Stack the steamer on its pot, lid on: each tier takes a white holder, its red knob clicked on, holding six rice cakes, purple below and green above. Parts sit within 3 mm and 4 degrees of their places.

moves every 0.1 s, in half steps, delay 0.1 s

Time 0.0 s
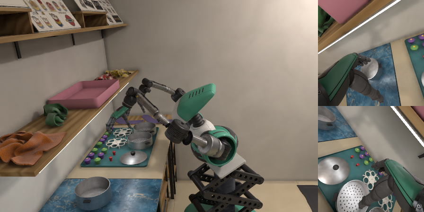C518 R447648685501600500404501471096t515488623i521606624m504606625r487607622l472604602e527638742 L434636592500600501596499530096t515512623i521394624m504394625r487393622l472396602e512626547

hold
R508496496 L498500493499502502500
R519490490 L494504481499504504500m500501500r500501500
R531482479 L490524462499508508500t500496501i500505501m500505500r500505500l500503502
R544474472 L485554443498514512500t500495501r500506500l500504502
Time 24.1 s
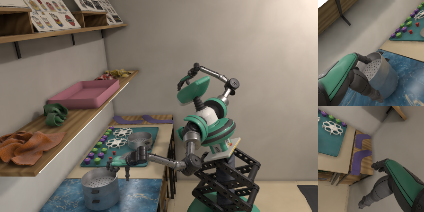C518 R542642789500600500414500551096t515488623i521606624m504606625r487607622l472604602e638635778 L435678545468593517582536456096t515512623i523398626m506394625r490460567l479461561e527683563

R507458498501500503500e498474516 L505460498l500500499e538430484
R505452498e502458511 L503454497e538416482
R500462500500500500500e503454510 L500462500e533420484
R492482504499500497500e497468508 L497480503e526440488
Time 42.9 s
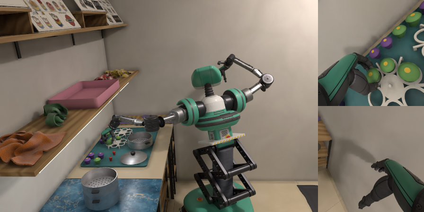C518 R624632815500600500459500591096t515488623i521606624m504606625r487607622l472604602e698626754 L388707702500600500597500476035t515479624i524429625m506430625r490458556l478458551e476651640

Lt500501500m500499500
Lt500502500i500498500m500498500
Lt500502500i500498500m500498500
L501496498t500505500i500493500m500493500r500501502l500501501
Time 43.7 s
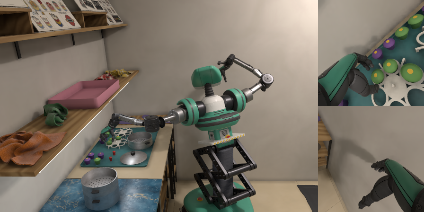C518 R624632815500600500459500591096t515488623i521606624m504606625r487607622l472604602e698626754 L388702701500600500597500478049t514486624i524422626m506422625r490459560l478461555e476651640

L453486413500470500500i500497500r500500502l501501503
L449496407500468500500m500498500
L450500405500468500500t500501500i500498500r500500502
L449500407500468500500t500502500m500498500r500500502l500500501
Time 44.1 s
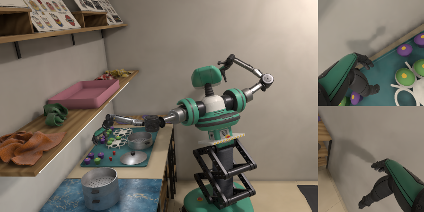C518 R624632815500600500459500591096t515488623i521606624m504606625r487607622l472604602e698626755 L378700682501600500600499500053t515487624i524419626m506419625r490459563l479462558e476651640

L450500409499468502500r500500502
L455500413497470501500i500499500r500500502l500499501
L465500434497476501500
L476500455499484502500
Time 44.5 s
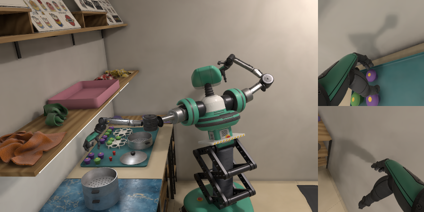C518 R624632815500600500459500591096t515488623i521606624m504606625r487607622l472604602e698626754 L368700663501600500598499522056t515489624i524418626m506417625r490460566l479461559e474651643

L487500478499492502500
hold
hold
hold
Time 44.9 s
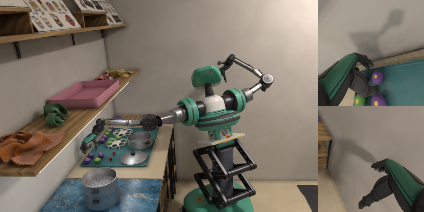C518 R624632815500600500459500591096t515488623i521606624m504606625r487607622l472604602e698626754 L366700659500600500596499527057t515489624i524417626m506417625r490460566l479461559e472651646

L501514498
L499528497497500501500
L499534497e500512500
L499530502t500497500i500503500m500503500e502508501
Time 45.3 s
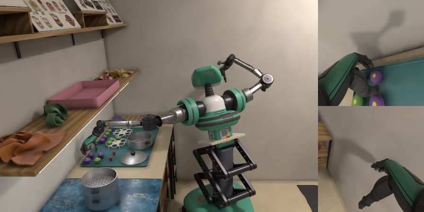C518 R624632815500600500459500591096t515488623i521606624m504606625r487607622l472604602e698626754 L366703658500600499596500527057t515489624i524417626m506417625r490460566l479461559e472651646

L500518500t500495500i500505500m500505500e499502502
L500508500t500495500i500505500m500505500
Lt500495500i500505500m500505500
Lt500496500i500506500m500505500
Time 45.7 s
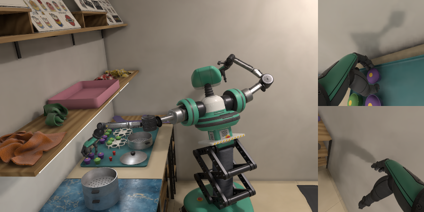C518 R624632815500600500459500591096t515488623i521606624m504606625r487607622l472604602e697626755 L365707659500600499596500527048t515485624i524422626m506422625r490460566l479461559e472653646

Lt500496500i500506500m500505500
Lt500496500i500506500m500505500
Lt500501500i500501500m500505500
L502496501m500505500
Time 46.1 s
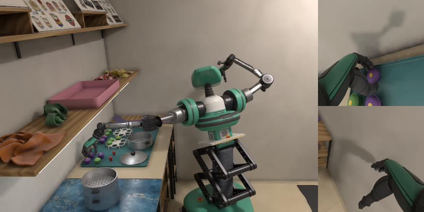C518 R624632815500600500459500591096t515488623i521606624m504606625r487607622l472604602e698626754 L365707659500600499596500527039t515482625i524428626m506428625r490460566l479461559e472652646

L502478501t500494499i499504499m500502499
L503456503t500487499i499506499m500502499r500500497l500500498
L515442524t500490499i499504499m500500499l501500497
L528442551500498500500i500505499m500502499r500500497
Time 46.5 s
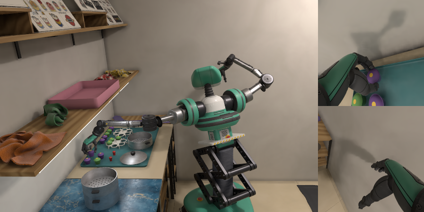C518 R624632815500600500459500591096t515488623i521606624m504606625r487607622l472604602e697626754 L366701659500600499596500527038t515481625i524428626m506429625r490459564l478461558e472652645

L541462575500496500500t501491499i499506499m500504499r500500497l501499498
L548486590500496500500t501489498i499507499m500505499l501500498
L552500598501496498500t502488498i499508499r500500497l500500498
L554502598501494498500t502486497i499508498m500506498r500500497l500500498e495504507
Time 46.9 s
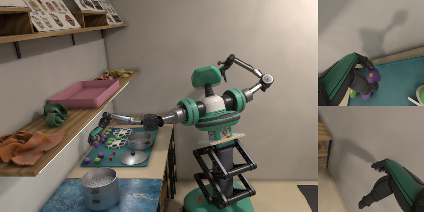C518 R624632815500600500459500591096t515488623i521606624m504606625r487607622l472604602e698626754 L375695676499600499595501530037t515481625i524428626m506429625r490460561l479460555e474650643

L553502600t502486497i499509498l500500498e488510515
L553500600503496499500r500499497l500499498
L554500598501494498500l500499498
L554500598
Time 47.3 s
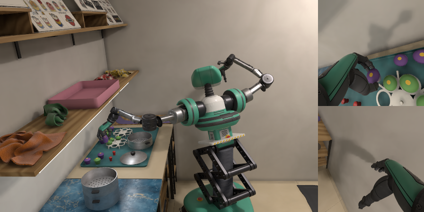C518 R624632815500600500459500591096t515488623i521606624m504606625r487607622l472604602e698626754 L384695694499600500594501533037t515481624i524429625m506429625r490460558l479460553e472651646

L554502598500496500500
L554500598500494500500r500499499l500499499
L552500598
L552500598501496498500
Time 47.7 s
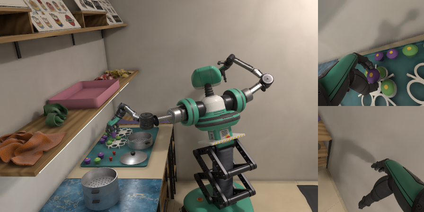C518 R624632815500600500459500591096t515488623i521606624m504606625r487607622l472604602e698626754 L397695718499600499593501537037t515481624i524429625m506429625r490458557l478459551e467652654

L552500596501496498500
L554500596500496500500
L554500598500494500500
L552500598
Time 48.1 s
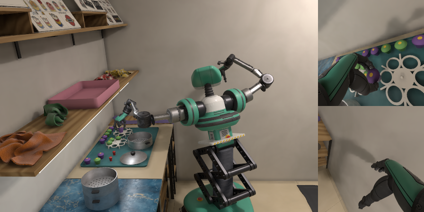C518 R624632815500600500459500591096t515488623i521606624m504606625r487607622l472604602e698626754 L407695736499600499592501540037t515481624i524429625m506429625r490458556l478458551e462654667

L549506592501496498500
L545514582500496500500e495506573
L531526554
L515534524
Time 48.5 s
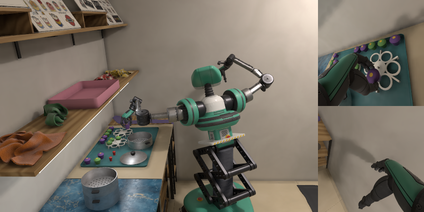C518 R624632815500600500459500591096t515488623i521606624m504606625r487607622l472604602e698626754 L418698758499600499590501543037t515481624i524429625m506429625r490458556l478458551e459656685

L504526506
Lt500490498i500506499m500503499r499499499
L500500500
hold
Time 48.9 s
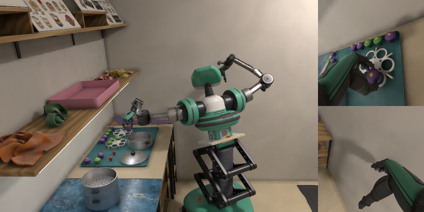C518 R624632815500600500459500591096t515488623i521606624m504606625r487607622l472604602e698626754 L419702760499600499590501543037t515481624i524429625m506429625r490458556l478458551e459658687

L500500500t501490499i499506499
L500508500503498499500
L501518503
L499522502
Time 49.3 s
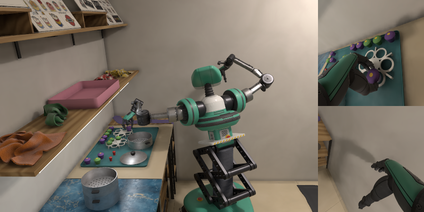C518 R624632815500600500459500591096t515488623i521606624m504606625r487607622l472604602e698626754 L419703760500600500590500544037t515481624i524429626m506429625r489457556l478458551e459658687

L500522500t501492499i499505499m500503499
L500514500t500497500i500502500m500501500
L502506501t500501500i500499500m500499500
Lt500501500m500498500
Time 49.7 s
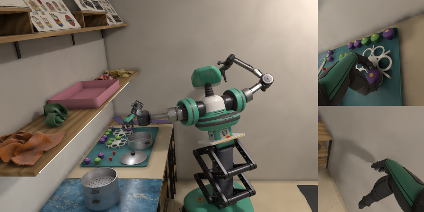C518 R624632815500600500459500591096t515488623i521606624m504606625r487607622l472604602e698626754 L419707760500600500590500544038t514482625i524428626m506429625r489457556l478458551e459659688

L500500500501500498500t500502500i500498500m500498500
Lt500502500i500497500m500497500
L499496497t500505500i500493500m500494500r500501501l500501501
L495482492m500494500r500501502
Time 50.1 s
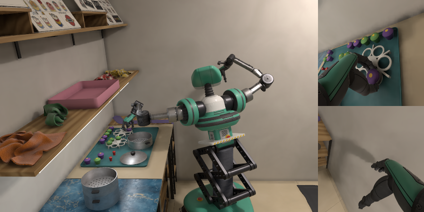C518 R624632815500600500459500591096t515488623i521606624m504606625r487607622l472604602e698626754 L419708760501600500590499544044t514484625i524425626m506426625r489457556l478458551e459659688

L485466484500496500500t501500500i500498500m500498500r500500505l501502505
L461460462500490500500t501500500i500499500m500498500r500501504l501501504
L436462441500486500500t501501500i500498500m500497500r500501507l500500504
L422470427500484500500t500502500l501501504
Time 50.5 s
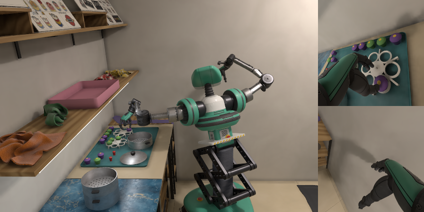C518 R624632815500600500459500591096t515488623i521606624m504606625r487607622l472604602e698626754 L413701754501600500588499548050t515486625i524421626m507421625r490459561l478460555e459658685

L417476423499484502500r500501504l501501504
L414484420499482502500t500502500i499498500m500498500r500500502
L414490420500482500500
L414494420500482500500
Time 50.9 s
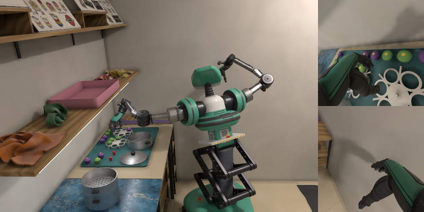C518 R624632815500600500459500591096t515488623i521606624m504606625r487607622l472604602e698626754 L396696738501600501581499559056t515488625i524418626m507418625r490460566l479461559e460656680

L416498420499482502500i500499500e500492500
L419502424499482502500
L425504430499484502500
L449516454499488502500
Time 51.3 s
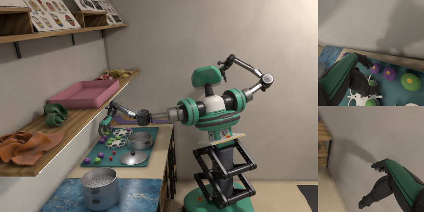C518 R624632815500600500459500591096t515488623i521606624m504606625r487607622l472604602e698626755 L380696723501600501573499568057t515489625i523417626m507417625r490460566l479461559e460655680

L473524475
L488518491
L497506497
hold
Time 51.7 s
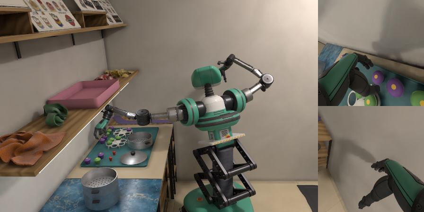C518 R624632815500600500459500591096t515488623i521606624m504606625r487607622l472604602e698626755 L372700716501600501570499572057t515489625i523417626m507417625r490460566l479461559e459656683

hold
L502514501
L502530501497500501500
L502534501
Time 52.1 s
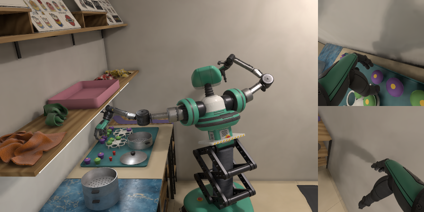C518 R624632815500600500459500591096t515488623i521606624m504606625r487607622l472604602e698626754 L373702716500600500570500572057t515489625i523417626m507417625r490460566l479461559e459656683

L500530500t500497500i500502500m500503500
L500518500t500495500i500505500m500505500
L500508500
Lt500496500i500505500m500505500
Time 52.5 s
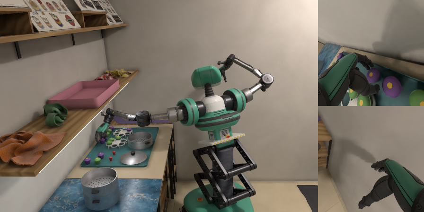C518 R624632815500600500459500591096t515488623i521606624m504606625r487607622l472604602e698626754 L373708716500600499570501572051t515486625i523420626m507420625r490460566l479461559e459658683

L500500500t500496500i500505500m500505500
Lt500496500i500506500m500505500
Lt500496500i500506500m500505500
Lt500496500i500506500m500505500
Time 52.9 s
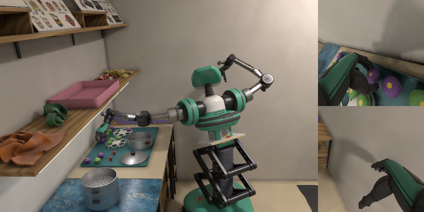C518 R624632815500600500459500591096t515488623i521606624m504606625r487607622l472604602e698626754 L373708716500600499570501572040t515482625i523426626m507426625r490460566l479461559e459658683

L502496501t500500499i500501500m500505500
L502480501t500498500i500502500m500501500
L504460501t500492499i500504499m500501499r500500499l500500499
L520446514t501486497i499507498m500503498r500500497l500500497
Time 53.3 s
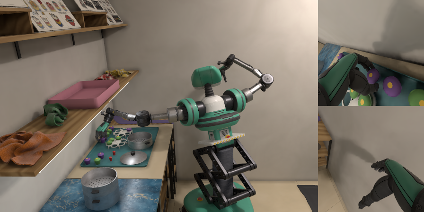C518 R624632815500600500459500591096t515488623i521606624m504606625r487607622l472604602e698626754 L373705716500600499570500572038t515482625i524428626m507429626r490460566l479461559e459658683

L541446532500502500500t501484497i499508498m499506498l501500497
L561464548500504500500r500500497
L574488559500506500500i499509498m500507498r500500497l501499497
L581500564500506500500
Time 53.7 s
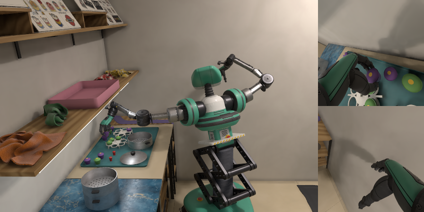C518 R624632815500600500459500591096t515488623i521606624m504606625r487607622l472604602e698626754 L383696724499600500571501570036t515480624i524429625m506429625r490460563l479461556e460656680

L583502564501506498500r500500497e501496498
L582502562501506498500r500499497l500500498
L575504557501506498500
L553518543
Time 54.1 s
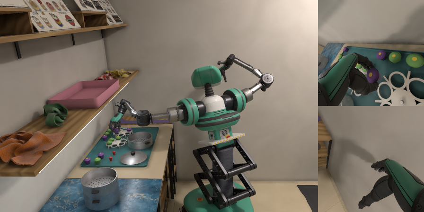C518 R624632815500600500459500591096t515488623i521606624m504606625r487607622l472604602e698626754 L400696737499600500574501567035t515480624i524429625m507430625r490459559l479460553e460655679

L528528523499504497500r500499498l500499499
L512522509
L504508501501500498500
Lt502485497r500499499l500499499
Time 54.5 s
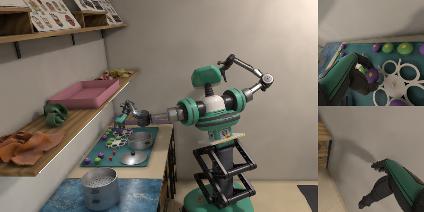C518 R624632815500600500459500591096t515488623i521606624m504606625r487607622l472604602e698626755 L405701742499600499576501565035t515480624i524429625m507430625r490458557l478459552e460657681

hold
L500502500
L501512498
L503524499502502501500
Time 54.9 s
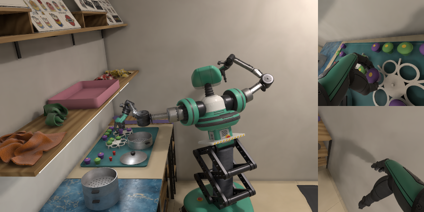C518 R624632815500600500459500591096t515488623i521606624m504606625r487607622l472604602e698626754 L405701742500600500575500566035t515480624i524429625m507430625r490457556l478458551e460657681

L503528499
L501526498t501489498i499507499m500505499
L501518498t500496500i500502500m500502500
Lt500501500i500499500m500499500
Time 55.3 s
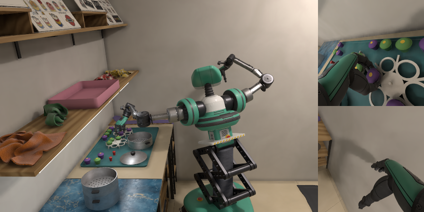C518 R624632815500600500459500591096t515488623i521606624m504606625r487607622l472604602e698626754 L405707741500600500576500565036t515480624i524429626m507430625r490457556l478458551e460658680

L500500500t500501500i500499500m500499500
Lt500501500i500498500m500498500
Lt500502500i500498500m500498500
L500496500t500505500i500494500m500494500r500501501l500501501
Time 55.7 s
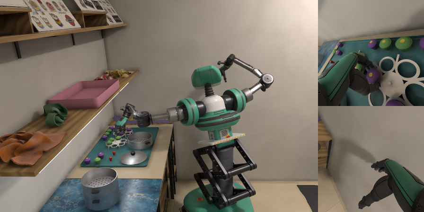C518 R624632815500600500459500591096t515488623i521606624m504606625r487607622l472604602e698626754 L405707741500600500576500565040t515482624i524427626m507428625r490457556l478458551e460658680

L498482499t500505500i500494500m500493500r500501504l500500503
L492468497t500501500i500498500m500497500l500501503
L468462488t500502500i500497500m500497500r500503504l501503504
L439468480t500501500m500498500r500501505l501502504
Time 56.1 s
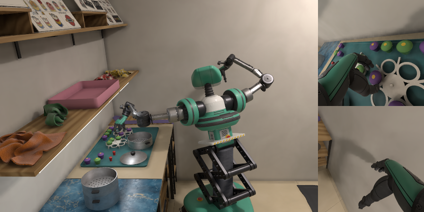C518 R624632815500600500459500591096t515488623i521606624m504606625r487607622l472604602e698626754 L404703741500600500576500565049t515486624i524422626m507422625r490459560l478459554e460657680

L420482473t500502500i500497500m500497500l500500503
L413494470r500499503l500499503
L412500472t500502500i500498500m500498500r500500502l500500502e496494535
L419500472499500502500
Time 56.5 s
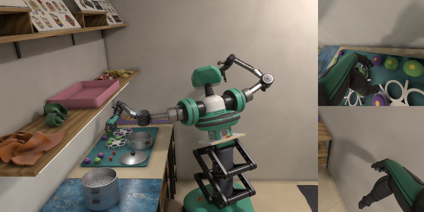C518 R624632815500600500459500591096t515488623i521606624m504606625r487607622l472604602e698626754 L387700735501600500576499565054t515488624i524419626m507419625r490460565l478460558e459657683

L435498479
L456500486l501500501
L477500492
hold
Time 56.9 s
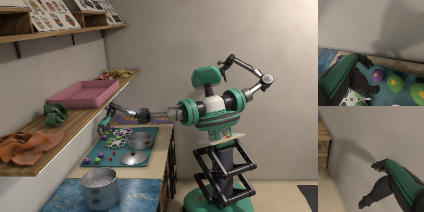C518 R624632815500600500459500591096t515488623i521606624m504606625r487607622l472604602e698626754 L375700731501600500576499565056t515489624i524418626m507418625r490460566l479461559e459656691

hold
hold
L498514499
L498528499
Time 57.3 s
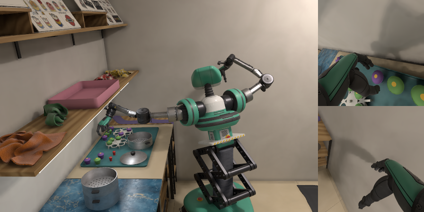C518 R624632815500600500459500591096t515488623i521606624m504606625r487607622l472604602e698626754 L375700731500600500576500565056t515489624i524418626m507418625r490460566l479461560e459656691

L500534500
L500530500t500497500i500502500m500503500
L500520500t500495500i500505500m500505500
L500510500t500495500
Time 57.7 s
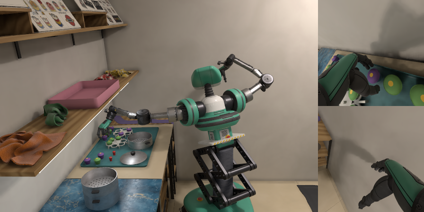C518 R624632815500600500459500591096t515488623i521606624m504606625r487607622l472604602e698626755 L374707731500600500576500565054t515488624i524419626m507419625r490460566l479461560e459658692

Lt500496500i500505500m500505500
Lt500496500i500506500m500505500
Lt500496500i500506500m500505500
Lt500496500i500506500m500505500
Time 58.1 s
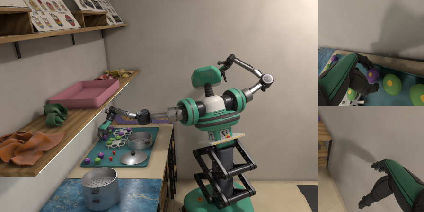C518 R624632815500600500459500591096t515488623i521606624m504606625r487607622l472604602e698626754 L374708731500600500576500565042t515482625i524426626m507426625r490460566l479461560e459659692

Lt500496500i500506500m500505500
L501496498t500499500i500502500m499500500
L501480498t500493499i499503499m500502499r500500499l500500499
L504460501t501487497i499505498m500504498r500500497l500500497
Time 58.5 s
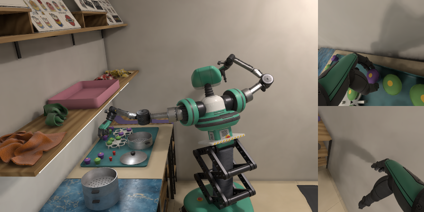C518 R624632815500600500459500591096t515488623i521606624m504606625r487607622l472604602e698626754 L374707731500600500576500565039t515482625i524429626m506428626r490460566l479461560e459658692

L516444514t501484497i499507498m500506498
L533440531500504500500i499508498r500500497l501500497
L552460549500506500500i499509498m500507498r500500497l501499497
L565486560500508500500
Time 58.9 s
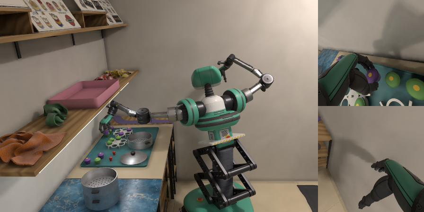C518 R624632815500600500459500591096t515488623i521606624m504606625r487607622l472604602e698626754 L379696735499600500577500564036t515479624i524429625m506429625r490460562l479461556e459656691

L570504564498510499500r500500497l500500498e500498500
L565512560498508499500r500500497l500500498
L545522540501504498500
L521530518
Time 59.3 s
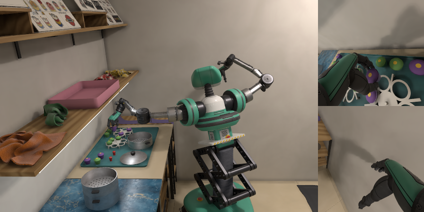C518 R624632815500600500459500591096t515488623i521606624m504606625r487607622l472604602e697626754 L393697748499600499581501559036t515480624i524429625m507429625r491460559l479460553e459656690

L507522505501502498500r499499498l500499498
hold
hold
Lr500498499l500499499
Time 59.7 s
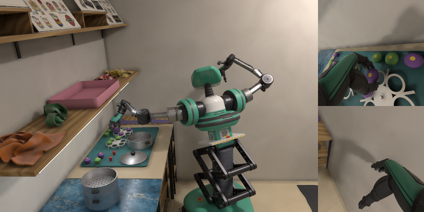C518 R624632815500600500459500591096t515488623i521606624m504606625r487607622l472604602e697626755 L394701749500600500581500558036t515480624i524429625m507429625r490459557l479459551e459657691

L500500500
L499512502
L501524503
L501528503
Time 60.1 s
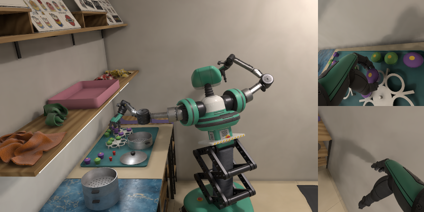C518 R624632815500600500459500591096t515488623i521606624m504606625r487607622l472604602e698626754 L394703750500600500581500558036t515480624i524429625m507429625r490458556l478458551e459657691

L500526500t501489498i499506499m500505499
L500516500t500496500i500502500m500502500
L500506500t500501500i500499500m500499500
L500500500t500501500i500499500m500499500
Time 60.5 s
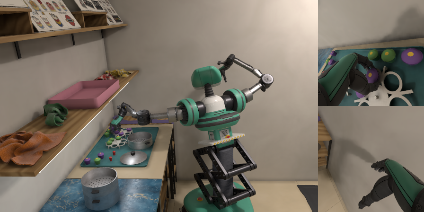C518 R624632815500600500459500591096t515488623i521606624m504606625r487607622l472604602e697626755 L394707750500600500581500558036t515480624i524429625m507429625r490458556l478458551e459659691

Lt500501500i500498500m500498500
Lt500502500i500498500m500498500
L501496498t500505500i500493500m500494500r500501502l500501501
L499484497t500505500m500494500r500503503
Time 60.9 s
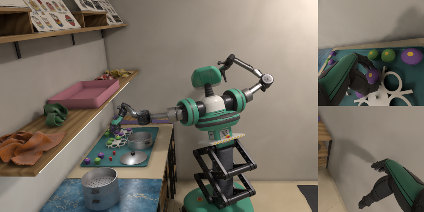C518 R624632815500600500459500591096t515488623i521606624m504606625r487607622l472604602e697626754 L394708750500600500581500558042t515483625i524426625m507426625r490458556l478458551e459659691

L494470498500502500500t500501500i499498500m500498500r500501506l500502505
L472462494500508500500t500502500i499497500m500497500r500501504l501501504
L448466490500514500500r500500503l501502504
L433480486500518500500t500503500i500496500m500496500r500500502l501501504
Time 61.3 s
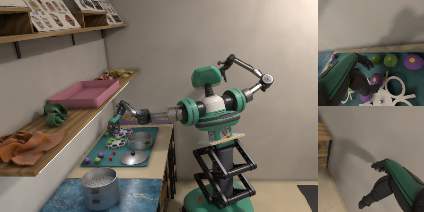C518 R624632815500600500459500591096t515488623i521606624m504606625r487607622l472604602e697626754 L390701749500600500583500555051t514486625i524421626m507421625r490460561l478460555e459658691

L431494484500518500500i500498500r500500502l500500504
L445500486502516501500i500498500r500500502
L462500493501512503500r500500502
L482500498r500500502
